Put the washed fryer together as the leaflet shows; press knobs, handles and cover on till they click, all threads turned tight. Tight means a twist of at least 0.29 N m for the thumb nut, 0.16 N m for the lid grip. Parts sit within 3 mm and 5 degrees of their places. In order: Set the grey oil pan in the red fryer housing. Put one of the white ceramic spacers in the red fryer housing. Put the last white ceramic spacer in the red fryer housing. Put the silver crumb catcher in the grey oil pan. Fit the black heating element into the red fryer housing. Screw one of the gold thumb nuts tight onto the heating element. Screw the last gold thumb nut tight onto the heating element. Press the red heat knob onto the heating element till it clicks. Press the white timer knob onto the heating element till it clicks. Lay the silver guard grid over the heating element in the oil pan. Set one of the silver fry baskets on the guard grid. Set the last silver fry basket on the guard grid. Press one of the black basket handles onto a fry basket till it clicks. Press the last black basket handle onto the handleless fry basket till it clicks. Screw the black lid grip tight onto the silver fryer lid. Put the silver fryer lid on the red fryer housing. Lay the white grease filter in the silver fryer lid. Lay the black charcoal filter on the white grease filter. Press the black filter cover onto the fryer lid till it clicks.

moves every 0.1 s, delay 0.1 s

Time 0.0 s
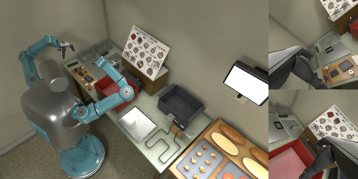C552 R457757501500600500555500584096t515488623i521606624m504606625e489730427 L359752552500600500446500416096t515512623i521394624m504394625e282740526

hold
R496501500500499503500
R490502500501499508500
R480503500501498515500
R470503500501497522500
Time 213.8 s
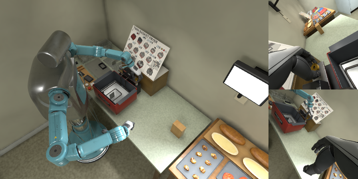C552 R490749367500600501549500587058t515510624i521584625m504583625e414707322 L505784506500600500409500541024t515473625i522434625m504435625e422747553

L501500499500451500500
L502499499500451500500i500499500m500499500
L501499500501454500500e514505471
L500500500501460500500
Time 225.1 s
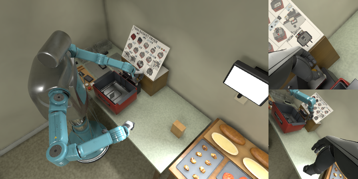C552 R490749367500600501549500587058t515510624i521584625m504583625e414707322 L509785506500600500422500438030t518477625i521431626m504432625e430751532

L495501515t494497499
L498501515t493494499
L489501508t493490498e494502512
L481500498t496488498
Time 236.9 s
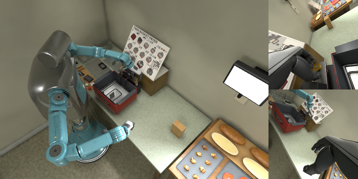C552 R490749367500600501549500587058t515510624i521584625m504583625e414707322 L506785508500600500403500525026t515477625i521432625m504441625e422748552

Lm500505500
Lm501505500
Lm501505500
Lt500493499i500502500m501502499
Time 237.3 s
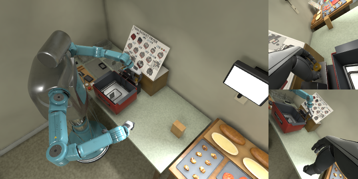C552 R490749367500600501549500587058t515510624i521584625m504583625e414707322 L506785508500600500403500525024t515477625i521431625m504445626e422748552

Lt502472491i499516495m500509495
Lt505456480i499528489m501515491
L499499499t507452472i499531485m501518489
Lt508455474i499531485m501514492
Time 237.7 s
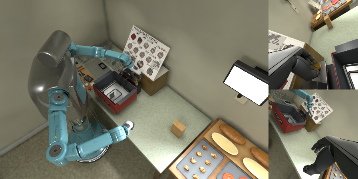C552 R490749367500600501549500587058t515510624i521584625m504583625e414707322 L506785508500600501403500525011t514469623i521435624m504450623e422748552

L500499498499502500500t508455473i499533484m501514493
L500498498499504500500t508455473
L501499498500511500500
L501499498500518500500
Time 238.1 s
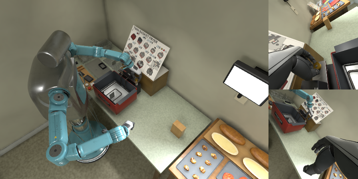C552 R490749367500600501549500587058t515510624i521584625m504583625e414707322 L505785508500600500404500529010t515468623i521435625m504451624e421748553

L501499497500520500500
L501499497500517500500i499534483m501510494
L501499497500515499500
L501499497500515500500
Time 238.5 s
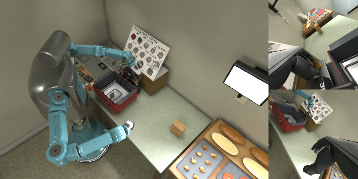C552 R490749368500600501549500587058t515510624i521584625m504583625e414707322 L506785508500600500415500552009t516468623i521435625m504454623e422745554

L500499497499510500500i498535483m501506497
hold
L500499497500501500500i497536482m500499501
hold
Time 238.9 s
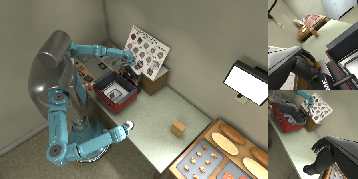C552 R490749367500600501549500587058t515510624i521584625m504583625e414707322 L506785508500600500421500561005t515467623i522434625m505460619e423744553

Lt506459478i498532485m500497502
Lt502482494i498514496m500499501
L501499497500499500500t500501500i499500500m500501500
L500500497500491500500t500501500i500499500m500499500
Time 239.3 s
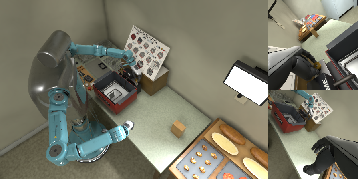C552 R490749367500600501549500587058t515510624i521584625m504583625e414707322 L506785508500600500421500561006t514468623i522433625m505460620e423744553

L500500498500480500500t500501499i500498500m500497500
L499500499500473500500t501500499i500498500m499496501
L499500499500472500500t501502500i500496500m499493502
L499500498500481500500t502506501i500493500m499483503
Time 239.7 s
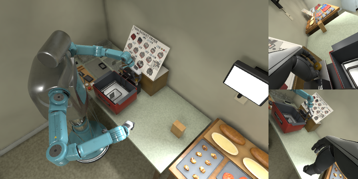C552 R490749367500600501549500587058t515510624i521584625m504583625e414707322 L506785508500600500407500536011t514471623i522431625m505458619e422746553

Lt502506501i499495500m498475504
L500500498499498500500t502505501i499499500m498468505
Lt500500501i499502500m500471505
Li500504500m501492502
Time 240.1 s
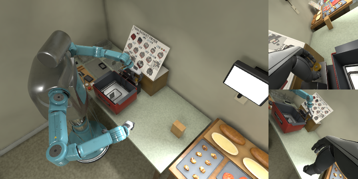C552 R490749367500600501549500587058t515510624i521584625m504583625e414707322 L506785508500600500403500525034t516477624i521426625m503430624e422748552

Li500504500m501505501
Li500504500
hold
L499500501
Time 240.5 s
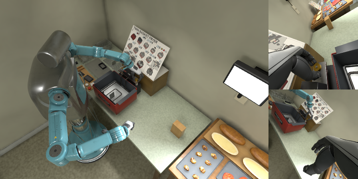C552 R490749367500600501549500587058t515510624i521584625m504583625e414707322 L506785508500600500403500525030t515475625i521431625m504430625e422748552

hold
L500501501
hold
L500500500
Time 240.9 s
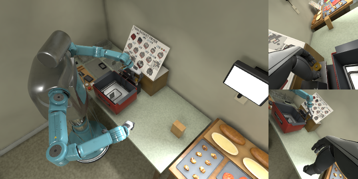C552 R490749367500600501549500587058t515510624i521584625m504583625e414707322 L506785508500600500403500525029t515475625i521432625m504431625e421748553

Lt500495500i500505500m500504500
L500500499
L500500499501501500500t500494500i500505500m500505500
L500500499501503500500t500499499i500500499m500505500
L500500499500507500500m500505500
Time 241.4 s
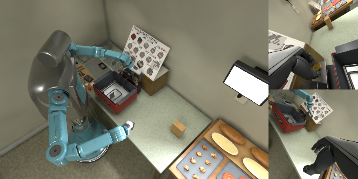C552 R490749367500600501549500587058t515510624i521584625m504583625e414707322 L506785508500600500403500525023t515473625i521435626m504435625e421748553

L501500500500515500500m500505500
L501500500500519500500t500499500m500505500
L501500500500518500500i500499500m500505500
L501500500500516500500m500505500
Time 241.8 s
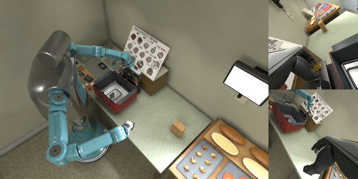C552 R490749367500600501549500587058t515510624i521584625m504583625e414707322 L506785508500600500410500543021t515473624i521433625m504441625e422746553

L500500500500515500500m500505500
L500500499499512500500i500499500m500505500
Lt500493499i500503500m501502499
L500500500500502500500t502478493i500513496m501506496
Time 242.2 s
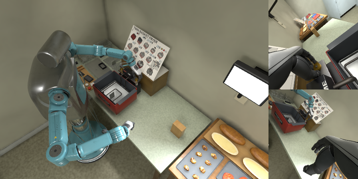C552 R490749367500600501549500587058t515510624i521584625m504583625e414707322 L506785508500600500421500561018t515473625i521432625m503446626e423744553

Lt503473490i499516495m501507495
Lt503471488i499518494m501509495
L500499499500505500500t505464483i499523491m501511494
L501499498500520500500t506461480i499527489m501512494
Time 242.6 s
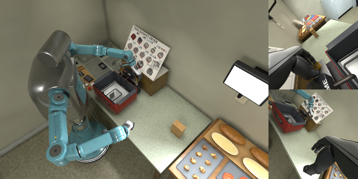C552 R490749367500600501549500587058t515510624i521584625m504583625e414707322 L506785508500600500422500562013t515468624i521434625m504448624e423744553

L501499497500527500500t506457476i499530487m500513493
L500499496500518500500t506454472i499533484m499514492
Li502532484m499507496
Lt508456473i500534483m500507496
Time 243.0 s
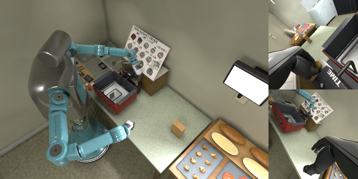C552 R490749368500600500549500587058t515510624i521584625m504583625e414707322 L507785509501600500441500581003t514464623i519435625m506457620e427742551

Li499535483m500508496
L497499495500506501500
L498499495500521501500t510455472i499536482m501508496
L498499495500527501500i499537481m501509495
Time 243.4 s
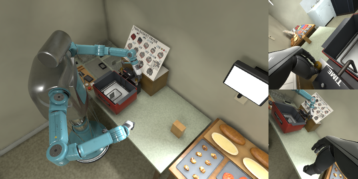C552 R490749368500600501549500587058t515510624i521584625m504583625e414707322 L507785508501600500444500583002t513464623i520435625m505458620e428742550

L497499495500518501500
hold
hold
hold
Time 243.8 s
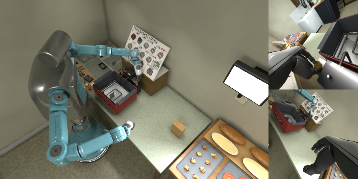C552 R490749367500600501549500587058t515510624i521584625m504583625e414707322 L508785508500600500465500594001t514464623i520435625m505460620e432738545

Lt505470486i499524491m501505497
Lt501495498i500504499m500501499
L496500496500500500500t500501500i501499500m500499500
L497500497t501501500i501499500m500498500
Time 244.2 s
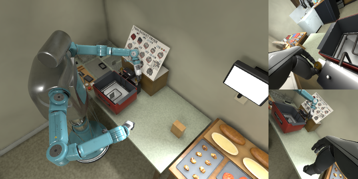C552 R490749367500600501549500587058t515510624i521584625m504583625e414707322 L507785508500600500465500594004t513466623i519434625m504459620e432738545

L497500498500496501500t501500499i501498500m500497500
L498500499500491501500t501500499i500498500m500497500
L498500499500481500500t502505500i501493500m499485503e488506516
L498500500500472500500t503508501i501491500m499473505
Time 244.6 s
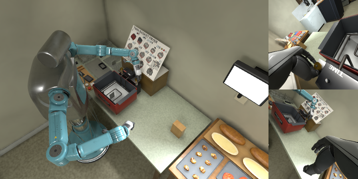C552 R490749367500600501549500587058t515510624i521584625m504583625e414707322 L507785508500600500456500590009t513469623i520432625m505457619e431739546

L497500500500467500500t503508501i501494500m499471504
L497502499500466500500t501504501i500499500m501473503
L499501501499464500500t500501500i500503500m501492501
L499501501499464500500i500504500m500503501
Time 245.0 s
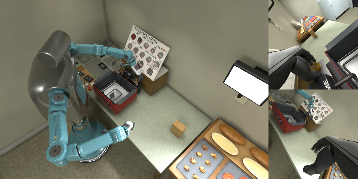C552 R490749367500600501549499587058t515510624i521584625m504583625e414707322 L506785507500600501420500560035t515476624i521425625m504425624e424743554

L499500501500471500500i500504500
L499499500500479500500i500504500
L499499500500489500500t500500501i500503500m500502500
L500500500t500499500i500502500
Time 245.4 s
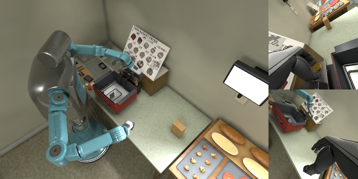C552 R490749367500600501549500587058t515510624i521584625m504583625e414707322 L506785508500600500403500526030t515475624i521430625m504431625e422746554

Lt500499500
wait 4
L500500499
hold
hold
hold
Lt500496500i500505500m500504500
hold
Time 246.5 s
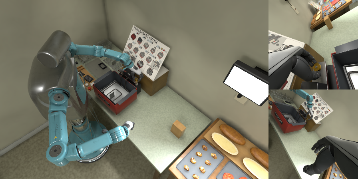C552 R490749367500600501549500587058t515510624i521584625m504583625e414707322 L506785508500600500403500525028t515475624i521431625m504431625e422746553

L500501501t500501500i500505500m500504500
Li500501500m500504500
Lt500501500m500504501
L499500500m500504500
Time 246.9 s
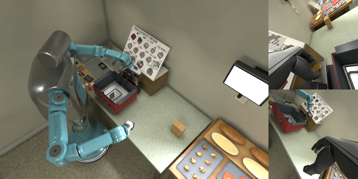C552 R490749367500600501549500587058t515510624i521584625m504583625e414707322 L506785508500600500403500525024t515475624i521435626m504436625e422746554

L499500500m500505500
Lm500506500
Lm500505500
Lm500505500
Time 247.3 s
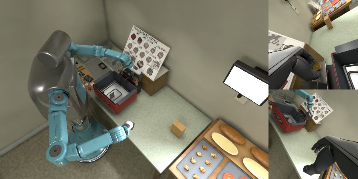C552 R490749367500600501549500587058t515510624i521584625m504583625e414707322 L506785508500600500403500525022t515475624i521434626m504442625e422746554

Lt501489498i500508498m500503498
Lt503469489i499521492m501509494
Lt506455477i499532485m501515491
Lt506461481i499529487m501513493
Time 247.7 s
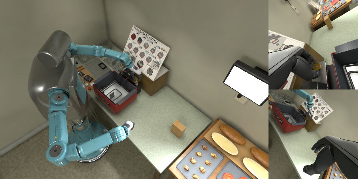C552 R490749367500600501549500587058t515510624i521584625m504583625e414707322 L506785508500600500403500525016t515471624i521436625m504445625e422746554

L499499498499501500500i499529487m501509496
L500499497499503500500t511465481i500533484m501504498
L500499497500509500500t512462477i500536481m500506496
L500499496500517500500
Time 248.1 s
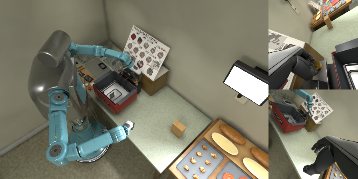C552 R490749368500600501549500587058t515510624i521584625m504583625e414707322 L506785509500600500404500526004t511464622i521436625m505454620e422746554

L500499495500520500500t512459475i498539479m500510495
L499499493499519500500m498509496
L495499492499517501500t510461476i498533483m499512495
L493499492500516501500t510462475i498532482m500514493
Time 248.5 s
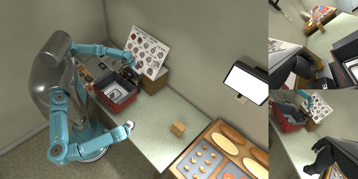C552 R491749368500600500549500587058t515510624i521584625m504583625e414707322 L508785510501600501412500548000t512458620i521443624m505452622e423744555

L492499493500513501500t509465477i498532482m501516492
Lt506475482i498533481m501514492
Lm501514492
Lt506475481i498535480m501513492
